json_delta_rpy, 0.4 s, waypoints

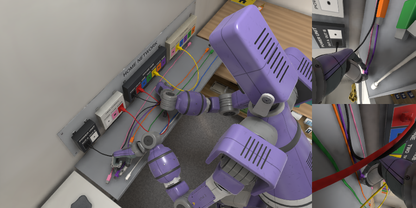R 545 -147 19, -6 -75 -66, 100 -8 0, 1, tips 13 35 125, 16 58 126, 6 44 68, -10 41 60. L 478 355 23, -14 74 -65, -98 -19 0, 0, tips 12 -35 124, 20 -57 126, 6 -44 69, -10 -40 61. Base. Camera 100 543 1077, 35 -45 -82, -82 -58 -3

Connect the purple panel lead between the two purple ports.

{"right": {"position": {"x": 1.5, "y": 17.6, "z": 39.0}, "rotation": {"roll": 0.0, "pitch": -0.1, "yaw": 0.0}, "grip": 0.00, "thumb": {"thumb_x": 3.4, "thumb_y": 18.4, "thumb_z": -6.1}, "index": {"index_x": 3.0, "index_y": -17.5, "index_z": -6.5}, "middle": {"middle_x": 0.0, "middle_y": 0.1, "middle_z": -4.4}, "ring": {"ring_x": 0.0, "ring_y": 1.0, "ring_z": -3.0}}, "left": {"position": {"x": -25.4, "y": -27.1, "z": 60.5}, "rotation": {"roll": 0.0, "pitch": 0.1, "yaw": 0.0}, "thumb": {"thumb_x": 3.5, "thumb_y": -8.9, "thumb_z": -3.0}, "index": {"index_x": -3.0, "index_y": 10.8, "index_z": -3.9}, "middle": {"middle_x": 0.0, "middle_y": 0.0, "middle_z": -4.9}, "ring": {"ring_x": 0.0, "ring_y": -1.0, "ring_z": -3.7}}, "base": {"forward": 0.2, "left": 0.0, "turn_left": 0.0}}
